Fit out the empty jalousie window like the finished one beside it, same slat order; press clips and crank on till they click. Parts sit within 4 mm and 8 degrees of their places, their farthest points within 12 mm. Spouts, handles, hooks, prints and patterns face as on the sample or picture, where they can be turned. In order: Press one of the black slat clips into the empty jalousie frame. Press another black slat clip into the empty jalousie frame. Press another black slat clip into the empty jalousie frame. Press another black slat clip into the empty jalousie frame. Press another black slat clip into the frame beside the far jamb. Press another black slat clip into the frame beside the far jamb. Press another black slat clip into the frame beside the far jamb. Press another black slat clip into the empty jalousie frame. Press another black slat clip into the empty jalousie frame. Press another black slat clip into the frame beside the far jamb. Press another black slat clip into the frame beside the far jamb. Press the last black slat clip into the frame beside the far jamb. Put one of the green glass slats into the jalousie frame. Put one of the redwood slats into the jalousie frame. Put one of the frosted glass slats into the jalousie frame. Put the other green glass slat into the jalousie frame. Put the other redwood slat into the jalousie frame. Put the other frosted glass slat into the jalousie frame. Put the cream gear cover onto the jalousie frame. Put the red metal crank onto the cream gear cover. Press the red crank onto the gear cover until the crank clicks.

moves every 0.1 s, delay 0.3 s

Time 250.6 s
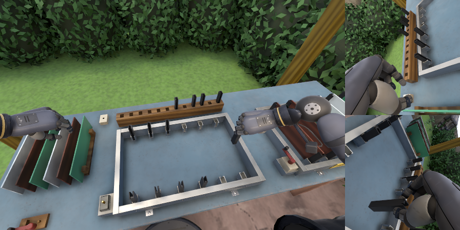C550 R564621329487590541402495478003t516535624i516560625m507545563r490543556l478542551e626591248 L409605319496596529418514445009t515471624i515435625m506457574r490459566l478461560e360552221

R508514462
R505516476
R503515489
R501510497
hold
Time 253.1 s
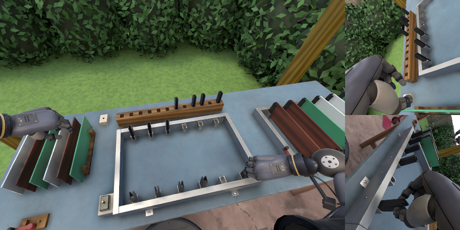C550 R569640301484590540403492478003t516535624i516560625m507545563r490543556l478542551e613601214 L409605319496596529418514445009t515471624i515435625m506457574r490459566l478461560e360552221

R500505499t503524491i504476490m500499501r500500501
R500507500t504530487i506471486
R501510500
R501514500i506471486m500501499
R500517500t504530487r500500499 L501501501
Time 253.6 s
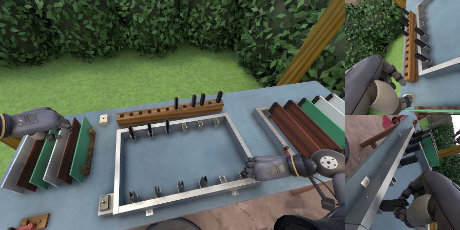C550 R569641301483590540403492478002t515535624i516559625m507545563r490543556l478542551e613601214 L409605319496596529418514445009t515471624i515435625m506457574r490459566l478461560e360552222

R500517500
R500515501
R500509501
R500502501
R500499501
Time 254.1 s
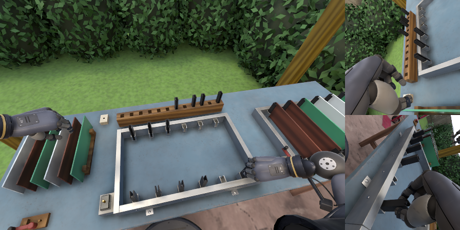C550 R570642302483589542403492478001t513536624i516559625m507545562r490543556l478542551e613602214 L409605319496596529418514445009t515471624i515435625m506457574r490459566l478461560e360553222

R500497500
R500497500
R500497500
hold
hold
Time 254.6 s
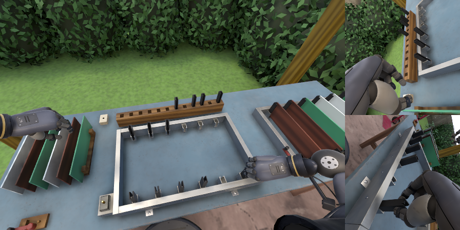C550 R569640301484590540403492478002t515536624i516559625m507545562r490543556l478542551e613601214 L409605319496596529418514445009t515471624i515435625m506457574r490459566l478461560e359552221

Lt500502501i500498501m500500501
Lt500510502i500488502m499499511
Lt500524502i502475502m499487534
Lt500534499i505467499m498456547
Lt500532497i508471497m500442538
Rt502530486i506470485 Lm501456517
Lm502475502
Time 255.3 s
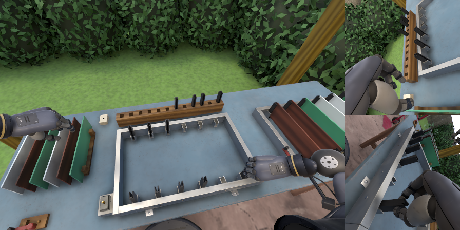C550 R569640301484590540403492478002t515536624i516559625m507545562r490543556l478542551e613601214 L409605319496596529418514445026t515481626i516423628m505456588r490459566l478461560e359552221

Lm501489499
hold
hold
hold
hold
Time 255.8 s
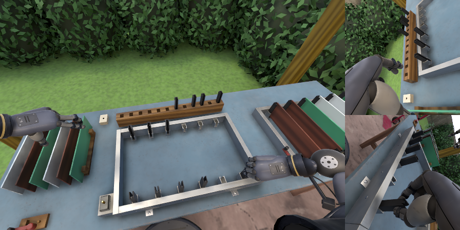C550 R569640301484590540403492478002t515536624i516559625m507545562r490543556l478542551e613601214 L409605319496596529418514445096t515512623i524394624m506396625r490459566l478461560e359552221

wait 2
R500499500t500523491i504477490 Lt500491501i500507501m500505500
R500500500t500508498i501492498 Lt500483501i500515501m500513500
Rt500499500i500501500 Li500514501m500513500
R500499499t500498500i499502500 Lt500487500i500511500m500513500
R500491500t500497500i499503500 Lt500486500i500511500m500512500
R500481500499501500500t500496499i500503499 Lt500485500i500511500m500512500
R500475503499506500500t500496500i500504500m500499505r500498504l501498502 Lt500486500i500511500m500512500
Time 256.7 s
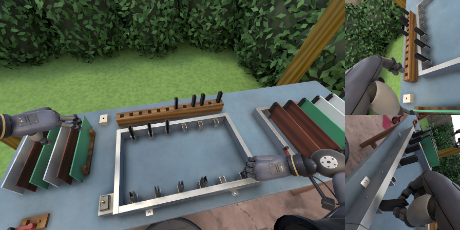C550 R569641301483590540403492478003t515535625i516560626m507545562r490543556l478542551e613601214 L409605319496596529418514445081t515500624i523406626m506402625r490459566l478461560e359552221

R499474508498512500500i500502500m500499504r500499504l500499502 Lt500490500i500512500m500512500
R497479521497520500500m500500506r500498507l501498506 Lt500491500i500512500m500512500
R496486533496526500500m500500503l500499504 Lt500492500i500513500m500512500
R495492538495530500500m500498505r500500504 Lt500493500i500506500m500510500
R496495539495531501500m499499505r500500502l500500502 Lt500498500i500505500m500505500
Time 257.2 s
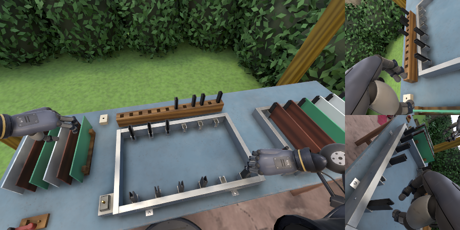C550 R569630303487591540401492488011t515529624i516566626m507544566r490541559l478540553e615600215 L409605319496596529418514445040t515479624i524424626m506423625r490459566l478461560e360552222

R496496539495531502500m499499504r500500502e499512533 Lt500501500m501500500
R496497538495532502500e494516536 Lt501494499i500505499m500503499r500500499l501499499
R496498536496532502500m500501502r500500502l501500502e490518537 Lt500498500i500501500m500502500r500501500l501500500
R496498536496532503500m500501501e485520539 Lt501494499i500503499m500503499l500500499
R497498536497532504500e479521541 Lt500501500i500498500m500500501l500500501
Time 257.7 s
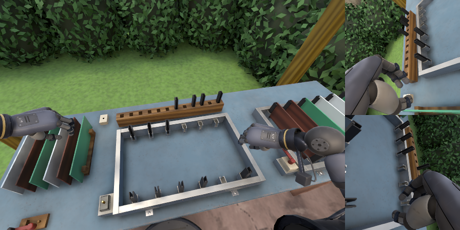C550 R568626320505594533407492537011t515528625i516565626m506543572r490541564l478539557e617603230 L409605319496596529418514445020t515471624i524436626m506435625r490459566l478461560e359552221

R497498535497532504500e475521541
R497498534498531504500e470520541
R497497534498531504500
R497497533498531505500
R498498533499531505500
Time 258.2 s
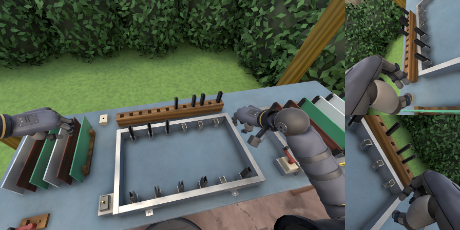C550 R566625342516597517451493587011t515528625i516565626m506544574r490541566l479539560e608614252 L409605319496596529418514445016t515468624i524438625m506437625r490460566l479461560e359552221

R498498534500532505500
R498498534501532505500
R498498533501531504500
R498498533502531504500
R498498535503531504500
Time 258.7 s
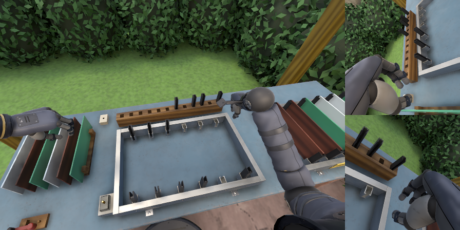C550 R565624358513599505504494600011t515528625i516565626m506544574r490541566l479539560e589620275 L409605319496596529418514445017t515469624i524437625m506437626r490460566l479461560e360552221

R498498535503531504500
R498498536503531504500
R498499537504531504500
R498500538505531503500
R498504537505529502500
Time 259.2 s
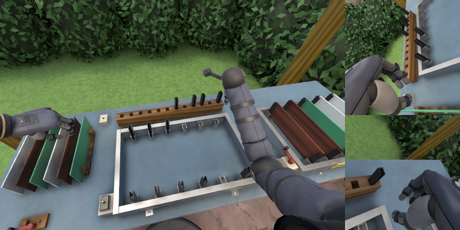C550 R564622379506600503565494576011t515528625i516565626m506544574r490541566l479539560e569616294 L409605319496596529418514445017t515469624i524437625m506437626r490460566l479461560e360552221

R499510529504525501500
R499516519503519501500
R500520509502511501500
R501520502
R501518500501501500500
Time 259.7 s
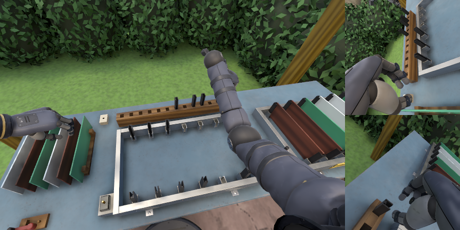C550 R562623399503600508596495529011t515529625i516565626m506544574r490541566l479539560e552599311 L409605319496596529418514445017t515469624i524437625m506437626r490460566l479461560e360552221

R500515500
R500509500
hold
hold
hold
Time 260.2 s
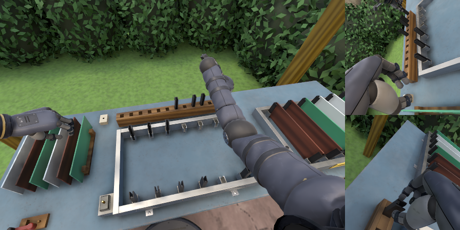C550 R562633402504599509598495519011t515529625i516565626m506544574r490541566l479539560e549597313 L409605319496596529418514445017t515469624i524437625m506437626r490460566l479461560e359552221

hold
Rt500505500i500495500
Rt500506500
Ri500494500
Rt499505500i500494500
Rt500503499i500496499
Rt500507497i501493497m500500499r500500498l500500499
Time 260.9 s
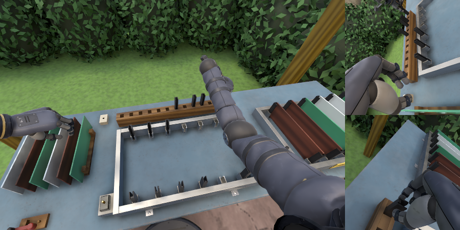C550 R562634402504599510598495519006t515532625i516562626m506544574r490541566l479539560e549598313 L409605319496596529418514445017t515469624i524437625m506437626r490460566l479461560e360552221

Rt501512496i502489496m500500497r500500497l500500497
Rt501513496i502489496
R500499499m500500497r500500497l501500497
R500490499m500500497r500500497l501501498
R500480500m500500497l501501498
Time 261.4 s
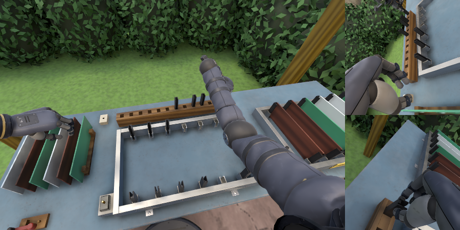C550 R562634402504599510598495519003t515534624i516559625m506544573r490541565l479539558e549598313 L409605319496596529418514445017t515469624i524437625m506437626r490460566l479461560e360552221

R500472500500499500500m500500497r500500497l500500498
R500470498500497500500
R499473489500489500500t502512496m500500497r500500497l500500498e513511493
R498480478500480500500
R497490466499473500500
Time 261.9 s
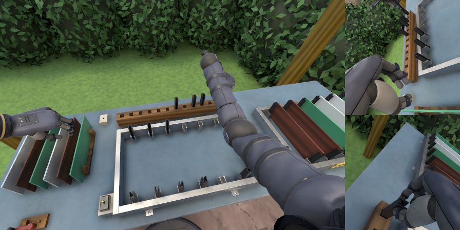C550 R562626401503599510598495520003t515534624i516559625m506544568r490541561l479540555e550596313 L409605319496596529418514445017t515469624i524437625m506437626r490460566l479461560e360552221

R496497459499469500500m500500497r499501498l500501498
R495500459500468500500
R495501460500468501500
R496502462500468501500m500501499r500501499l500501499
R496502463500468500500e531516466
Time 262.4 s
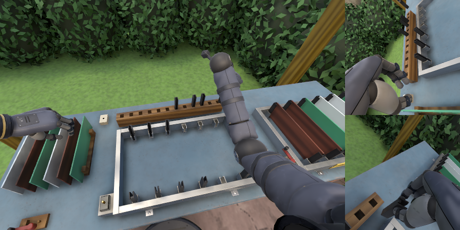C550 R560618388500600510583495556003t515534624i516560625m506544565r490541558l479540552e560611301 L409605319496596529418514445017t515469624i524437625m506437626r490460566l479461560e359552221

R496502464500468500500e531511467
R496502465500468501500e529507468
R496502466500468501500
R496502466499468501500
R496502466499468501500
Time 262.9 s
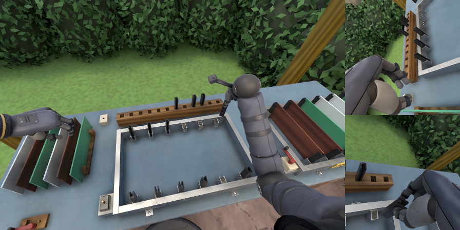C550 R557619366495600508535494594003t515534624i516560625m506545563r490542556l478542551e576622281 L409605319496596529418514445017t515469624i524437625m506437626r490460566l479461560e360552221

R496502467500468501500
R496502467500468501500
R497502466499469501500
R496502466499469501500e516494483
R496502466499468501500e513495486
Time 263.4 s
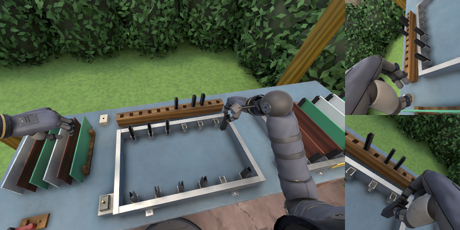C550 R555620347491600503474494596003t515534624i516560625m506545563r490542556l478542551e591623265 L409605319496596529418514445017t515469624i524437625m506437626r490460566l479461560e360552221

R496502466499468501500
R496502465499468501500
R496502464500468500500
R495502462500468500500
R495503461499469500500e519485492
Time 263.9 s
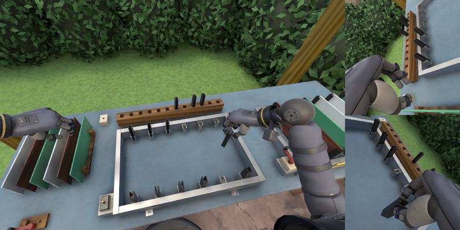C550 R552621327490599497423495564003t515534624i516560625m506545563r490542556l478542551e601619255 L409605319496596529418514445017t515469624i524437625m506437626r490460566l479461560e360552221

R495505462498470501500e519485493
R495510466498473501500e514488494
R496514473499477500500e515486495
R498514484499484500500e511489498
R499512493499490500500
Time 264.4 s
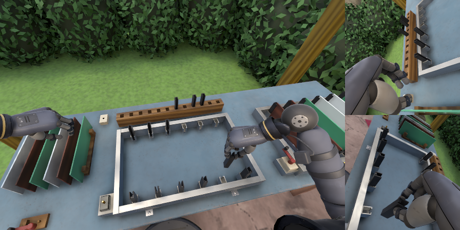C550 R550622308494600493401495514003t515534624i516560625m506545563r490542556l478542551e610613250 L409605319496596529418514445017t515469624i524437625m506437626r490460566l479461560e360552221

R500507498
hold
hold
hold
R500503501501501501500
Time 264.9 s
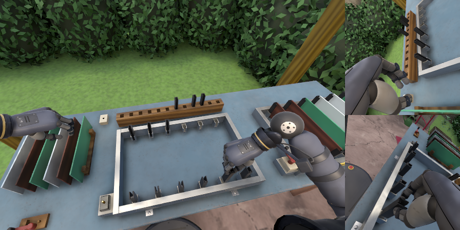C550 R548629297497599490402495481003t515534624i516560625m506545563r490542556l478542551e614609249 L409605319496596529418514445017t515469624i524437625m506437626r490460566l479461560e360552221

R499505502
R499506501
R500507500
R500508500
R500509500
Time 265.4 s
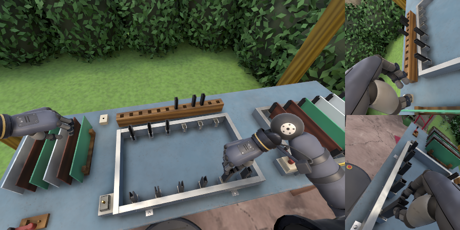C550 R548630298496599491402494482003t515534624i516560625m506545563r490542556l478542551e613609248 L409605319496596529418514445017t515469624i524437625m506437626r490460566l479461560e360552221

R501511500
R500514500
R500514500
R500511499
R500506500
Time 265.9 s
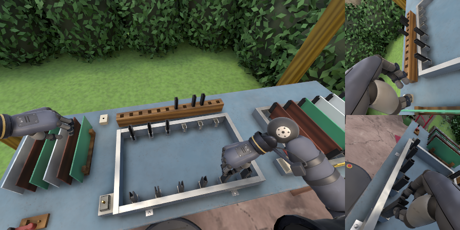C550 R548635298496599491402494482003t515534624i516560625m506545563r490542556l478542551e612610246 L409605319496596529418514445017t515469624i524437625m506437626r490460566l479461560e360552221

hold
R500500500
hold
Rt502514496i502486495r500501500l500500501
R500502500t503523491i504477490m500499501
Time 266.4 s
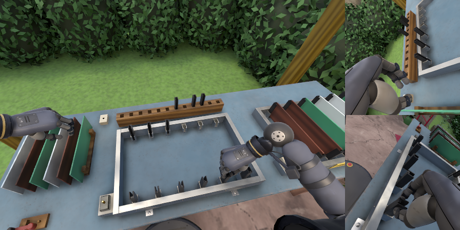C550 R548640298496599491402494482003t515534624i516560625m506545563r490542556l478542551e612611244 L409605319496596529418514445017t515469624i524437625m506437626r490460566l479461560e360552221

R500504500t504529487i505471486
R500507500t504529487i506471486
R500510500t504529487m500501499
R500513499
R500517500t503529487l501500499
R500517500
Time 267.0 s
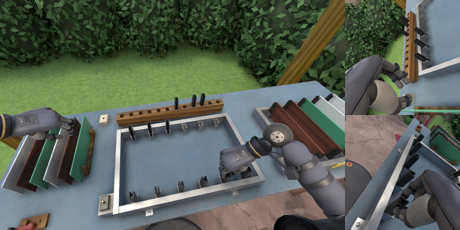C550 R548641298495599491402494482001t516535624i516559625m506544564r490543556l478542551e611611244 L409605319496596529418514445017t515469624i524437625m506437626r490460566l479461560e360552222

R501515500
R501509500499501500500
R501503500
R501499500
R500496500
